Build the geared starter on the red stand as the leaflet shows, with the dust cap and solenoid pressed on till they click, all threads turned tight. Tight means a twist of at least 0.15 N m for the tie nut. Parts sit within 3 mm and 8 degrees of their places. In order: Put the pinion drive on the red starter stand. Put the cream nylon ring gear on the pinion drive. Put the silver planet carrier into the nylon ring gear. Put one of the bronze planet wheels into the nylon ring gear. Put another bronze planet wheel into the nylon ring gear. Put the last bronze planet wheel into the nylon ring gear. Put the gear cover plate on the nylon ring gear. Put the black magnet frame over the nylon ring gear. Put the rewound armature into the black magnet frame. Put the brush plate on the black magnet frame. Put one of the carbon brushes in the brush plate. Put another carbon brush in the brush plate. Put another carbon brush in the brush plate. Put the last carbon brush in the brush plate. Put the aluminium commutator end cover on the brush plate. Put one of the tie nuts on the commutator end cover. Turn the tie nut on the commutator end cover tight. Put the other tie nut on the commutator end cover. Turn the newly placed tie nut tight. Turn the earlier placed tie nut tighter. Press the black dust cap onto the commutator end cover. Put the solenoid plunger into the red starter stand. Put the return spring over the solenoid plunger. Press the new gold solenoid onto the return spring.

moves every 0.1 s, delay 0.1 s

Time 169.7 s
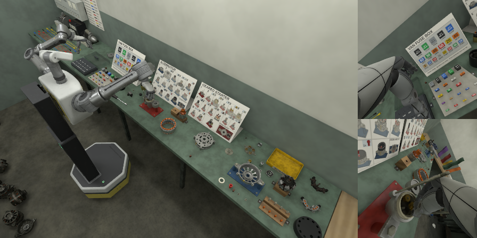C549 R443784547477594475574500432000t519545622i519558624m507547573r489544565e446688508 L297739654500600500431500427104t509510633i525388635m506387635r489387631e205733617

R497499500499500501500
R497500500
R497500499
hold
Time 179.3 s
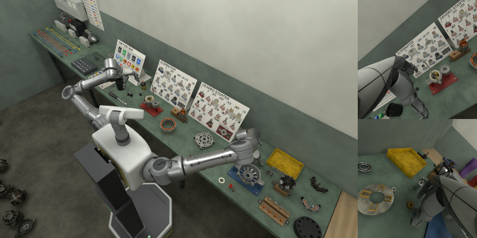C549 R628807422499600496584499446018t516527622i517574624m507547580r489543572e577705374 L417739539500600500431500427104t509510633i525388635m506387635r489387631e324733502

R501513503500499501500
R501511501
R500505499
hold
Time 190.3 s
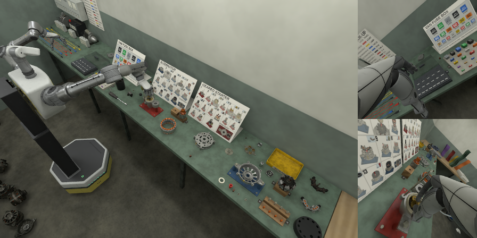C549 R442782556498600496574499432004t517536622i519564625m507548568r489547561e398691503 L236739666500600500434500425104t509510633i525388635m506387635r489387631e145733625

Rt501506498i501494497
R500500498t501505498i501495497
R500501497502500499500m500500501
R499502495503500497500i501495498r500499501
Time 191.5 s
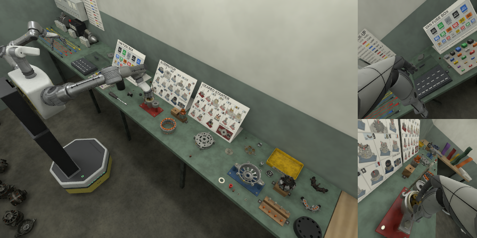C549 R442785555501600500573499432004t517536622i519565625m507548569r489546561e399692501 L236739666500600500434500425104t509510633i525388635m506387635r489387631e145733625

hold
R500500499t500502500i500497499
Rt500501500i500500501
Rt500499500i500501500
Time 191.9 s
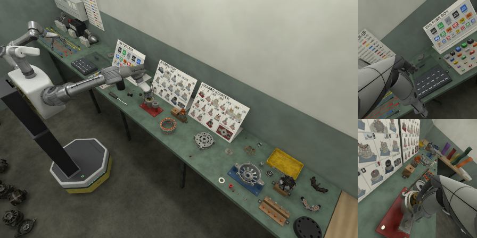C549 R442785555501600500573499432004t517537622i519565625m507548569r489546561e399692501 L236739666500600500434500425104t509510633i525388635m506387635r489387631e145733625

hold
Rt500498500i500502499
Rt500497500i500502500
Rt499496500i500503500
Rt499495500
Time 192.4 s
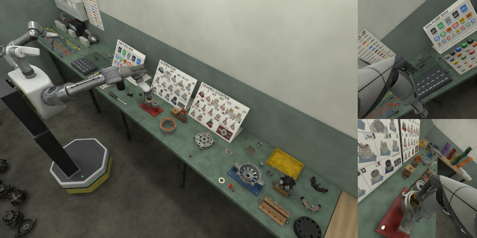C549 R442786555501600500573499432006t517536621i519566624m507548569r489546561e399692501 L236739666500600500434500425104t509510633i525388635m506387635r489387631e145733625

Rt499496501
hold
hold
R500487499
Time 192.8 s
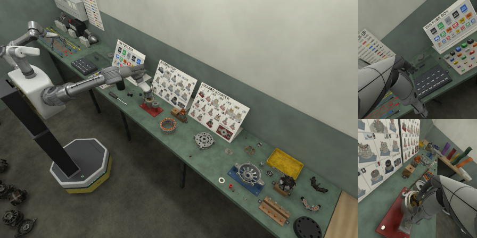C549 R442785555501600500573499432010t517532621i519569625m507548569r489546561e399692501 L236739666500600500434500425104t509510633i525388635m506387635r489387631e145733625

R500472499
R499459498t500501500i499501499m500499504r500499504
R499452498t500502500m500500506r500499506
R500448499m500500507r500498507
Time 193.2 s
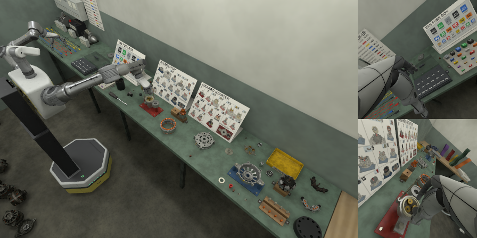C549 R442772555501600500573499432011t517531622i518569624m507548571r489545564e398687498 L236739666500600500434500425104t509510633i525388635m506387635r489387631e145733625

R500446499i500499500m500500506r500499505e490478494
R500446498499498500500i500499500m500499504r500499503
R500451496498496500500t500498500i500502500m500499503r500500502
R501470491495492501500t499494500i499506500m500500502
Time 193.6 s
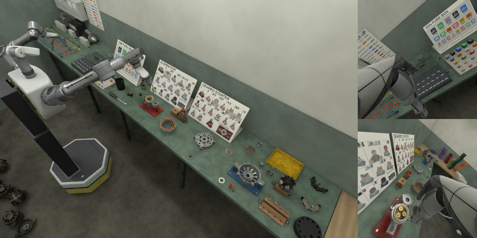C549 R442749555501600499575498433010t517533622i518569624m507547578r489543570e393678493 L236739666500600500434500425104t509510633i525388635m506387635r489387631e145733625

R502490488493488502500
R502500488493489502500
R502502491494491501500
R501501495497495500500
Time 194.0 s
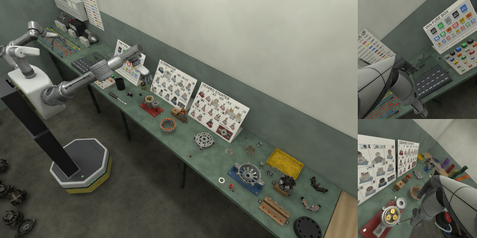C549 R443744550500600490584495446018t516527622i517575624m507547580r489544571e392675489 L236739666500600500434500425104t509510633i525388635m506387635r489387631e145733625

R500500497
hold
hold
hold
B500497500
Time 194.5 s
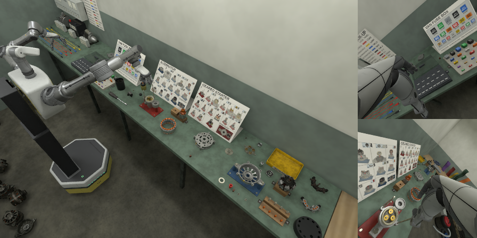C549 R443744549500599488585494448018t516527622i517575624m507547580r489544571e392675488 L236739666500600500434500425104t509510633i525388635m506387635r489387631e145733625

B501492500
B502485500
B503479500
B504473500
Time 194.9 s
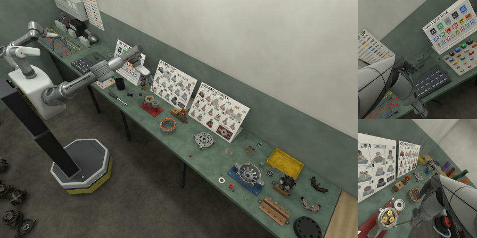C549 R445744548501599488585493448018t516527622i517575624m507547580r489544571e395675486 L238739664500600500434500425104t509510633i525388635m506387635r489387631e148733623

B504467500
B505462500
B506457501
B506452501
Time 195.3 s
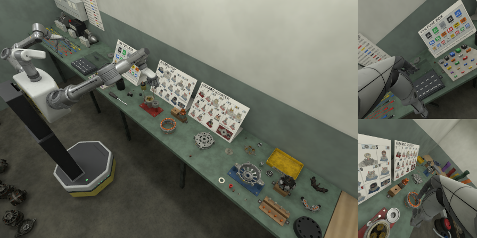C549 R458744540500599488585494448018t516527622i517575624m507547580r489544571e407675479 L251739656500600500434500425104t509510633i525388635m506387635r489387631e160733615

B506448500
B507443500
B508439500
B508436500
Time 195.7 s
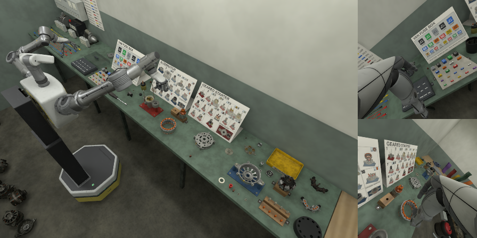C549 R476744527500599488585494448018t516527622i517575624m507547580r489544571e426675466 L269739643500600500434500425104t509510633i525388635m506387635r489387631e179733602

B508435500
B509432500
B510430501
B509429501
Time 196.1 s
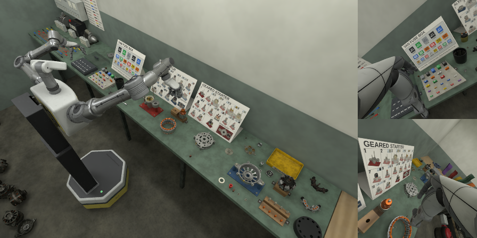C549 R501744511500599488585494448018t516527622i517575624m507547580r489544571e450675450 L294739627500600500434500425104t509510633i525388635m506387635r489387631e203733586

B509429500
B509428500
B509428500
B509429500
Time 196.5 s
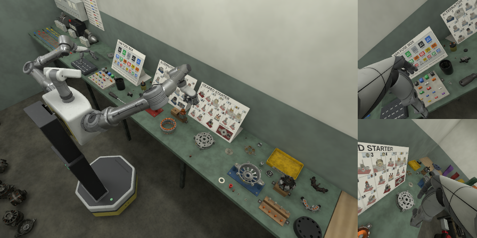C549 R527744493500599488586494449018t516527622i517575624m507547580r489544571e477675432 L320739609500600500434500425104t509510633i525388635m506387635r489387631e229733568

B509432500
B509434500
B508436501
B508439501
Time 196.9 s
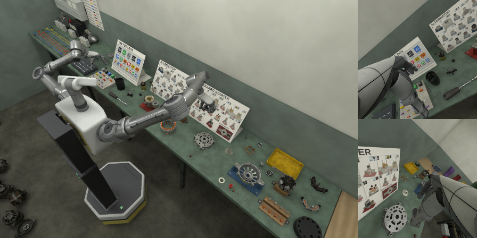C549 R553745476500599488586494449018t516527622i517575624m507547580r489544571e502675415 L346739592500600500434500425104t509510633i525388635m506387635r489387631e255733551

B507442500
B507446500
B507451500
B506456500
